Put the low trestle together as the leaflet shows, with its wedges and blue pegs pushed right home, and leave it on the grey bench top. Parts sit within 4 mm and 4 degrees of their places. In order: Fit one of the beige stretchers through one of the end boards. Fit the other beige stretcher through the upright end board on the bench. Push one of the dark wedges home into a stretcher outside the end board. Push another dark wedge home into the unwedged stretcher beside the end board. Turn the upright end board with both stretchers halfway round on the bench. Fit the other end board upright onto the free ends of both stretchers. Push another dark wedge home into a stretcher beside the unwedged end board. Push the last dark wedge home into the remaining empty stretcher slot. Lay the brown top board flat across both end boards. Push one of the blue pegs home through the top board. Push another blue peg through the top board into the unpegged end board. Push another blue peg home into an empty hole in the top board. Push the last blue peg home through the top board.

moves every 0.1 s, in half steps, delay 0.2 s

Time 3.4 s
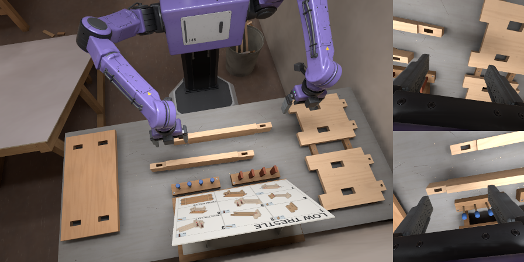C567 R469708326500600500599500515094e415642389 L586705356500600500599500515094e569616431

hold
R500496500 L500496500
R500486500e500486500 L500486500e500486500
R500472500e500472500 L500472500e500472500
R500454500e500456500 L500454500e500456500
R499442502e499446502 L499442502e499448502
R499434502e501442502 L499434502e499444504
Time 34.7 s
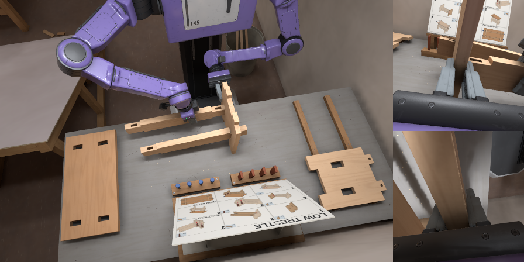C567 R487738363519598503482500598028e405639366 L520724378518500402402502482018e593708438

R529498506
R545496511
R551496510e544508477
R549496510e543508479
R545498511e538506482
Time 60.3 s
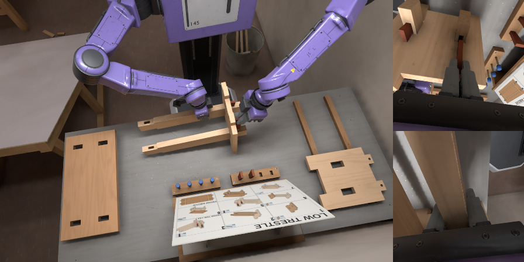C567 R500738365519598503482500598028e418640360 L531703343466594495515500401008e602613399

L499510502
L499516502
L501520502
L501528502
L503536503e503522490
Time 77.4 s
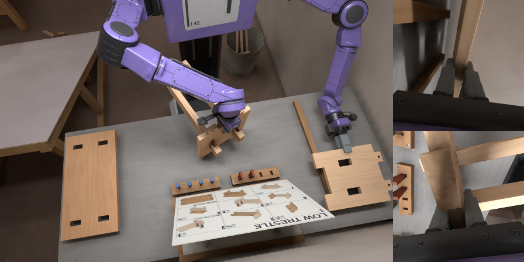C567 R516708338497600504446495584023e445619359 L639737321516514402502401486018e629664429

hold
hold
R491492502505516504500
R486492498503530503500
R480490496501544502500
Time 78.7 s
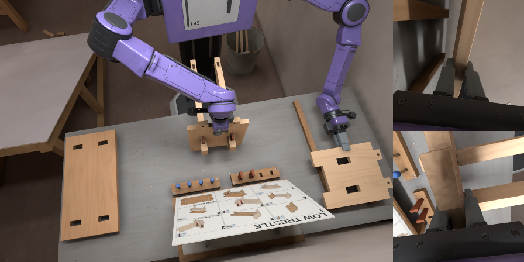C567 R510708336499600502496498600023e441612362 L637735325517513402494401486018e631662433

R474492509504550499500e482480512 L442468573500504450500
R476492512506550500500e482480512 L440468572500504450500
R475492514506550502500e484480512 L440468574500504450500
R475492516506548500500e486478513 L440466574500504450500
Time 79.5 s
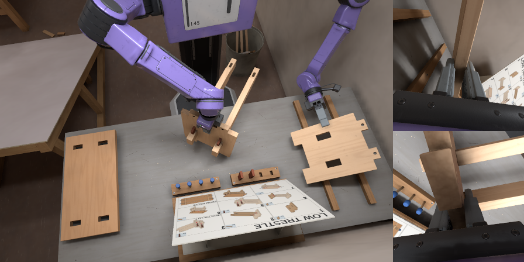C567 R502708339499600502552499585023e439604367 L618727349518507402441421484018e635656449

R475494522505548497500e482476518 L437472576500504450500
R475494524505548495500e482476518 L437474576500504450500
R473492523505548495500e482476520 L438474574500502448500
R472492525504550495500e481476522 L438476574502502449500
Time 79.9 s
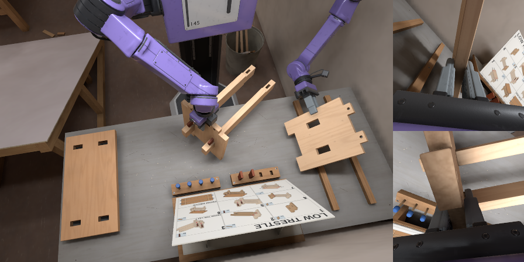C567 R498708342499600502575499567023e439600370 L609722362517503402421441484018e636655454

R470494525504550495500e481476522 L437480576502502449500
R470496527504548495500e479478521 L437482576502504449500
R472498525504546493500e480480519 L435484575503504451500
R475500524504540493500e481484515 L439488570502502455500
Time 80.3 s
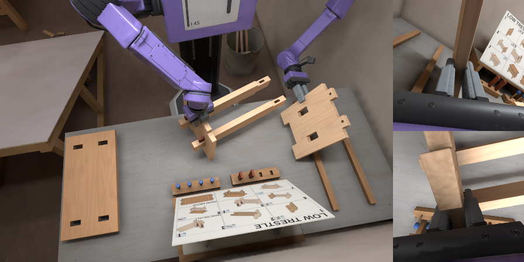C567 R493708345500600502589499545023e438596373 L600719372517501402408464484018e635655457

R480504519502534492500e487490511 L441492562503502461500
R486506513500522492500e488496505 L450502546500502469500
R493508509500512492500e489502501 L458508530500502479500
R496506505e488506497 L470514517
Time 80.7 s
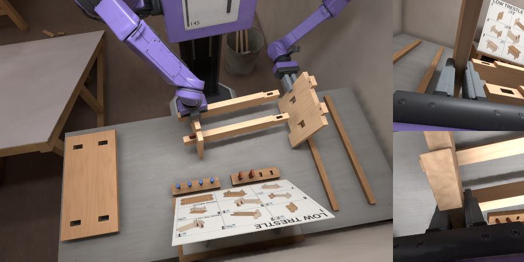C567 R489710349502600502598498520023e439592376 L589718385516500401402492484018e635657456

R499502504e488508497 L481512507
R499498502500500492500e486506498 L491508504
R501494502e486508498 L496502501498500499500
Re484506498
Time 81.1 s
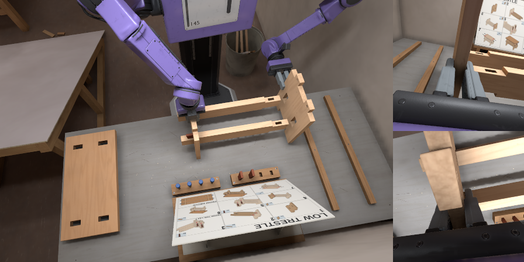C567 R488712350502600502599497516023e439592376 L585720388516500401401499484018e634661453

R501492502500500492500e484508498
Re485506496 L499496502
Re485506496
Re487506496
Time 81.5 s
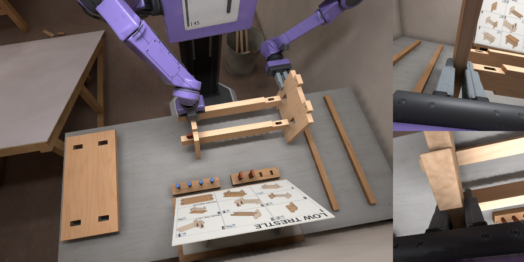C567 R488712350503600501599496516023e439592376 L584721388516500401401499484018e634661453

Re487506496
R501492502500502492500e486506498
Re487506496
Re487506496
Re487506494
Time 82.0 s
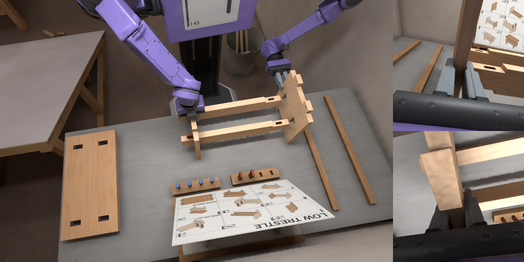C567 R488712350504600501599496516023e439592376 L584721388516500401401499484018e634661453

Re487508494
Re487508494
Re487508494
Re487508494
Re487508494
Re487508494
R499492502e484508498 L498498501497500497500
R498492501500500492500e482510497 L492502498495500496500
Re482508497 L489504495
Re483508495 L485506494495502496500
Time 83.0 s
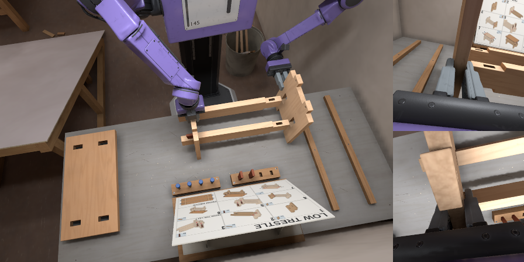C567 R488712350504600501599496515023e439592376 L584721388516500401401500484018e634662452

Re484508498
Re485508496 L492500498
R501492504e484510498
Re485508496
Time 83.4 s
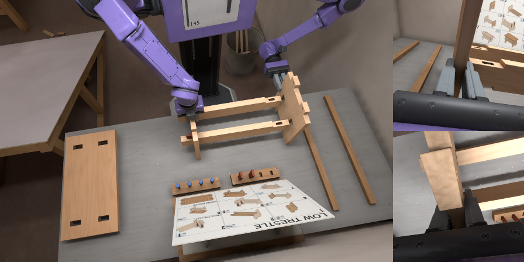C567 R488712349505600501599495515023e438592376 L582722387515499401401501485018e633664450

Re487508496 L499496502
Re487508494
Re487506494
Re487506494
Re487506494
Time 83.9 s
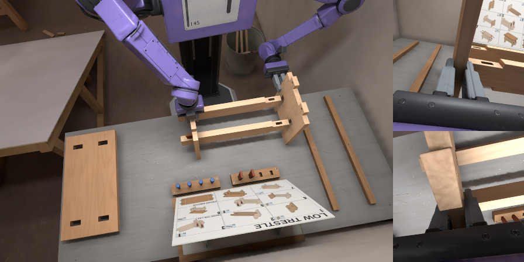C567 R488712350505600501599495515023e438592376 L582722387515499401401501485018e633664449

Re487506494 L495498503
Re487506494 L491498502
Re487506494 L487498501
Re487506494 L485498500
Re487506494 L484498500494502500500
Re487506494 L481498501
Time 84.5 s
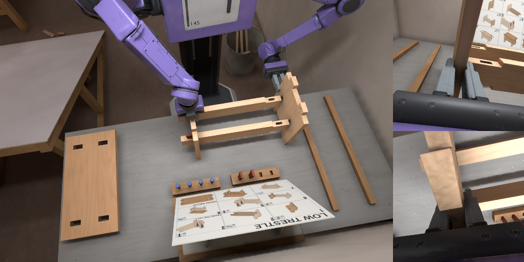C567 R488712350505600501599495515023e438592376 L581723387515499401401501485018e633665448

Re487506494 L482498499492502500500
Re487506494 L482498499
Re487506494 L482496499494502498500
Re487508494 L484496500494502498500
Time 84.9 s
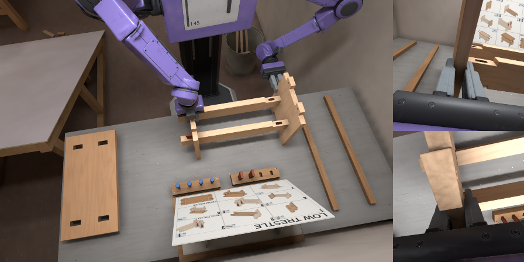C567 R488712350505600501599495515023e438592376 L578723387514497401401500486018e632668446

Re487508494 L487496501
Re487508494 L489496501
Re487508494
Re487508494
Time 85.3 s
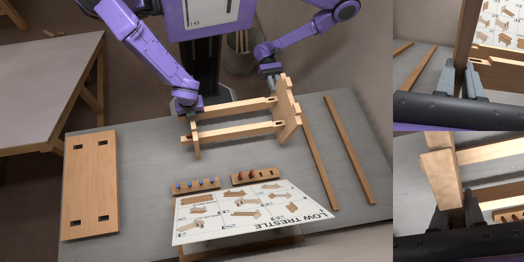C567 R488712350505600501599495515023e438592376 L576723386514496401401501486018e631670445

Re487508494
Re487508494
Re487506494
Re487506494
Re487506494
Re487506494
Re487506494 L494496500
Re487506494 L480496498
Re487506494 L466496497
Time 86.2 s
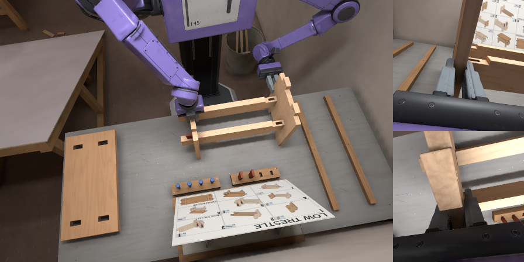C567 R488712350505600501599495515023e438592376 L575723386514496401401501486018e631670445

Re487506494 L456496494
Re487506494 L454496493
Re487506494 L456498494
Re489506495 L464498496
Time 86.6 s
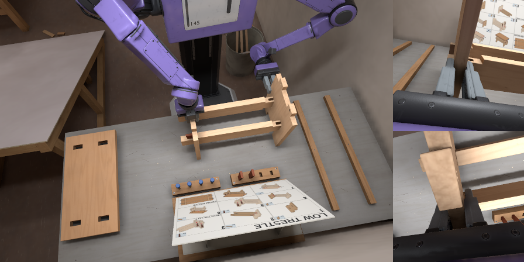C567 R488712350505600501599495515023e438592376 L570723385514496401401501486018e628675441

Re489506495 L471498498496500501500
Re491506495 L482498499
R503492503500500494500e493508496 L487498501
R505494504e497508497 L494500500
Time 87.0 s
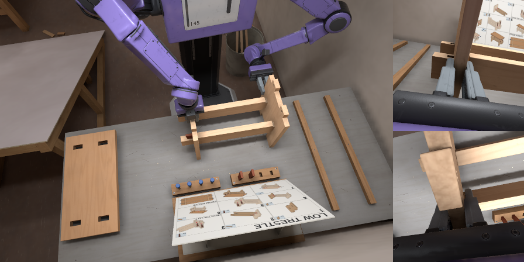C567 R488712350505600501599495515023e438592376 L564723384514496401401501486018e626679439

R505494504501500496500e499508498 L498502501494500500500
R505494504e497510497
Re495506495 L499500502
Re493506494
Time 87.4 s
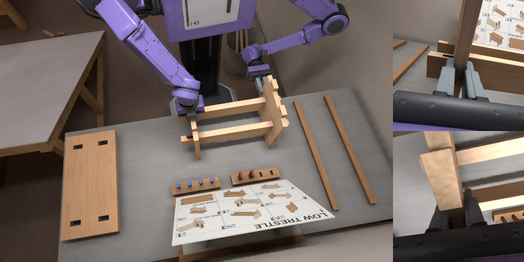C567 R488712350504600501599496515023e439592376 L563724384515495401401500485018e625680439

Re493506494
Re493506494
Re493506494
Re493506494
Re493506494
Re493506494
Re493506494
R501498502499500502525e493506494 L499498502500500500526
hold
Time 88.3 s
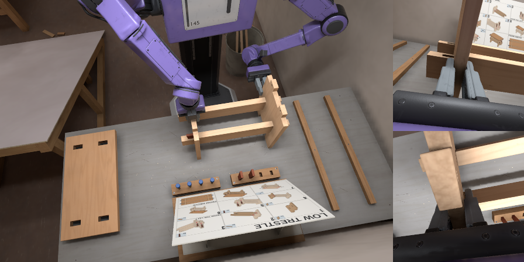C567 R488712350504600501599496515023e440592376 L563724384515494401401500485018e625680439

hold
L500502500
hold
hold
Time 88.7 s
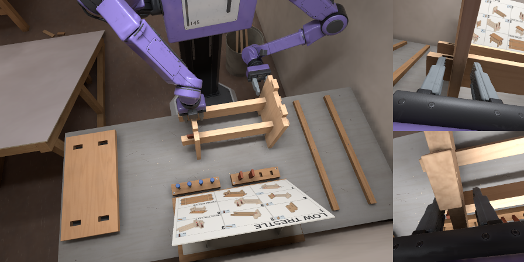C567 R489712350503600500599497515048e439593376 L563724385515494401401500485044e625680439

R500494500 L499500504
R498462499 L497500526500502500500
R496424499 L495498548499504498500e501502511
R486396498499500504500 L495492561497510495500
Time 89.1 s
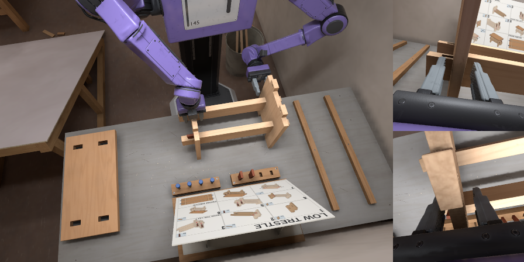C567 R489711350503600501599497515048e438592376 L563724385515494401401500485044e625680439

R471390498499498510540 L498482558494516490500
R446408493499498518500e464466552 L507472541490524485500
R423436485498498529500e480474542 L515462527487532480488
R402472472497500539500e504482524 L523456515486536475500
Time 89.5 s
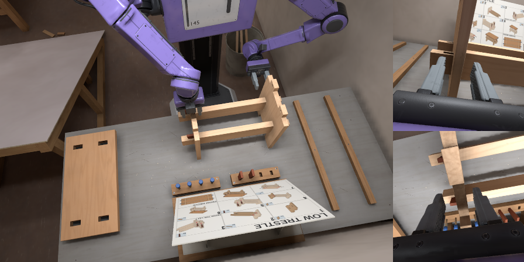C567 R486695350500600500599500516063e431586385 L563722394508492401400503491044e627677441

R390500463497500547500e531490507 L529452506485538473500
R387526451496500551500e554502484 L533450501485538471500
R393542445496500551500e569514468 L536450498485538473500e531394590
R409548445496500545500e569522461 L531454494486532475500e515414639
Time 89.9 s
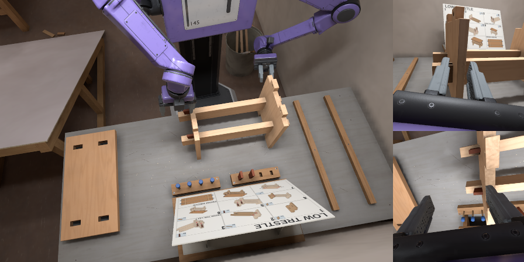C567 R470691345480598499597520516088e433584388 L566715397486485402402517511032e634662444

R429544451495500538500e563528462 L521460491488528482500e486450698
R439540458495500532500 L515466492490522483500e461480699
R440542456495500532500 L515468490491524479500e455484660
R428554446494500538500 L522460481491528473500
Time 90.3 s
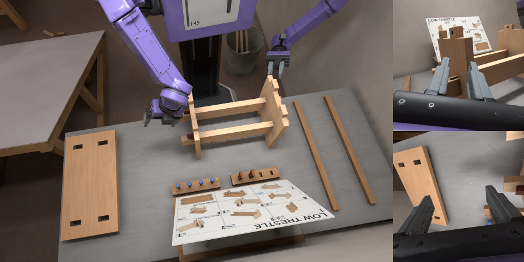C567 R456698337457590497589543515088e443588381 L571708395467481408409530527032e634651471

R417566435492500543500 L528454468490532468500
R410574427490500549500e578590437 L527448458491534466500
R409574426490498551500e572606437 L520444450489534464500
R410574429490498551500 L512440443489534464500
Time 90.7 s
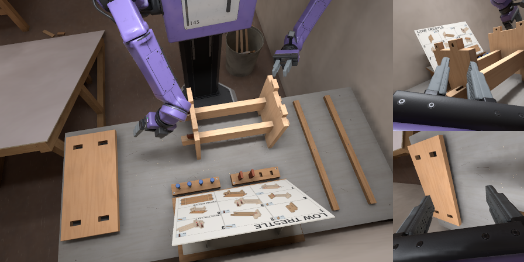C567 R443707328438579495578562513088e454598372 L575701392450482416419545538032e628646486

R413572434490496551500 L507440438489534464500
R420572436490496551500 L501440430489532464500
R428570440490494551500 L496444426490532462500
R439570445488494549500 L489448422492530460500
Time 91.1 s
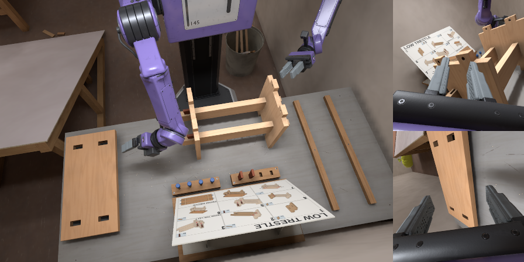C567 R428719317418557492557582510088e464619363 L577691382431490428440563549032e629644484

R445568453488494549500e512662487 L481454422492528460500
R453566460489494547500e497662497 L473460420493526459500
R461556468489494538500 L474468430493524465500
R476538481493494525500 L482478453494514476500
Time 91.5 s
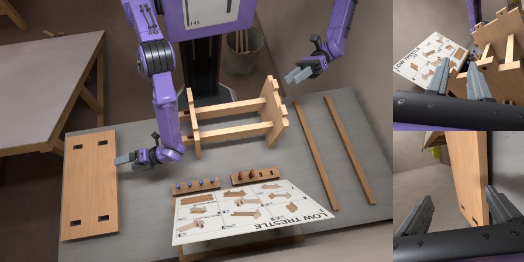C567 R418730308406532488531595506088e467645359 L575683370419504442465576555032e633645474

L491490479
hold
L499498502500500500500
hold
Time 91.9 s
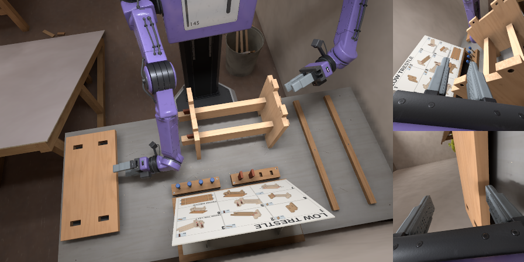C567 R414737305403518486517598503088e465657360 L572680362415513449480581555032e635645468

hold
hold
hold
hold
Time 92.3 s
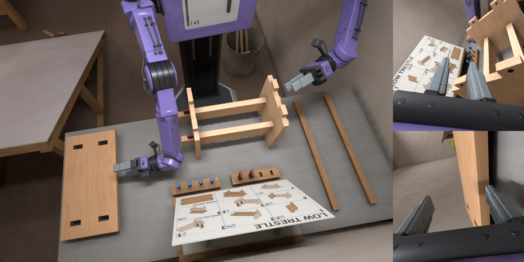C567 R414737305403518485517598503088e465657360 L572680362415513449480581555032e635645468

L499502502
hold
hold
hold
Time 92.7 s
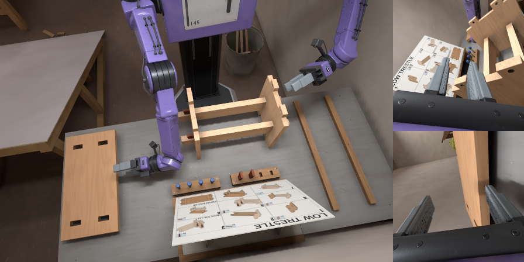C567 R414736305403518485517598503088e465657360 L572680362415513449480581555032e635645468

R491516495498500506500 L486494475498508485500
R484530491497498510500 L471490448496516472500
R480536490497498510500 L457490425495522459500
R484530491498498506500 L451496417495524457500
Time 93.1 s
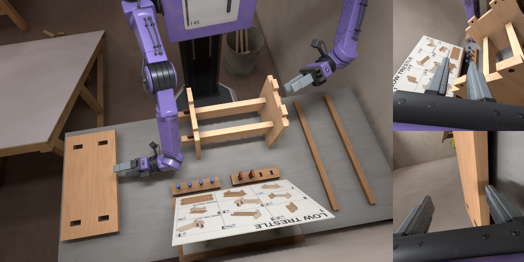C567 R413737305402516485516599503088e465658360 L571680361415516451484582555032e635645467

R490518497 L450502419494522455500
L453508424494520455500
L456518429493518452500
L457526430493516452500
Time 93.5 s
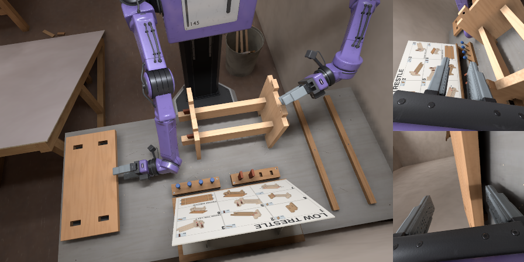C567 R411742304402512484512599502088e462667362 L561680346415538463515584551032e636645445

L459536430493514450500e473482397
L463544433493514450500
L468552437493514450500
L475556441493512450500
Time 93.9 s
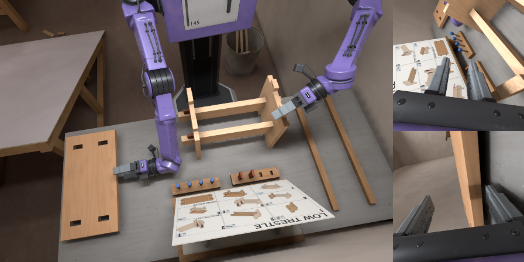C567 R411742304402513484512599502088e462667362 L554685334425559468542578545032e632642427

L478562444493512450500
L482564445493512450500
L484568446493512450500
L487570449493512450500e438484424
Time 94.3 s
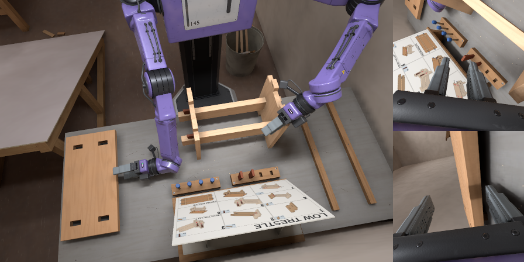C567 R411742304402513484512599502088e462667362 L550694325442576471566565538032e624638412

L489572449491512450500e437492430
L489572451491512450500
L490574454491512450500
R500500500 L492576454491512452500
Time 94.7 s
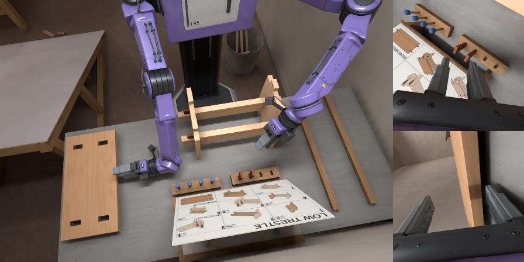C567 R411742304402513484512599502088e462667362 L548704317460587471582548531032e616636403

L494576457491510452500
L493576459491510452500e415512447
L494572461490510454500e416522451
L495566465491510458500
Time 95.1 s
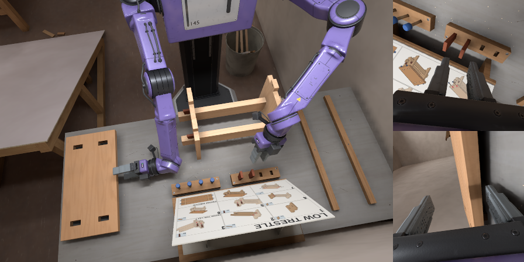C567 R411742304402513484512599502088e462667362 L546718308486594468595522522032e599636390

L499552475493508467500
L499536483494506476500
hold
L501508496498502493500
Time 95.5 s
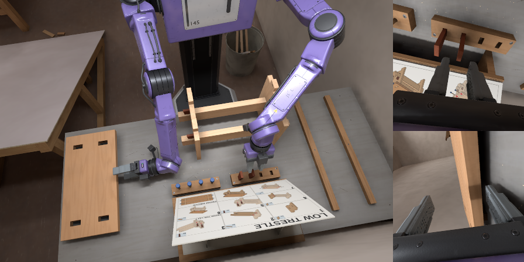C567 R411742304402513484512599502088e462667362 L545727303503593464599503517032e588640384

L502504501
hold
hold
hold
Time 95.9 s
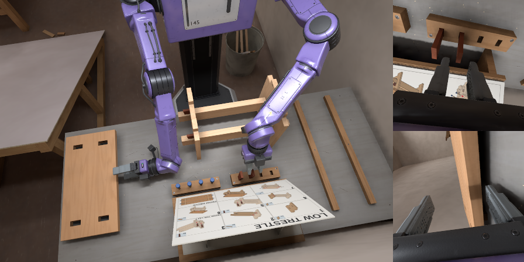C567 R411742304402513484512599502088e462668362 L545728303506593463599500516032e586640384

L500512500
L500524500
L500536500
L500538500
L500538500
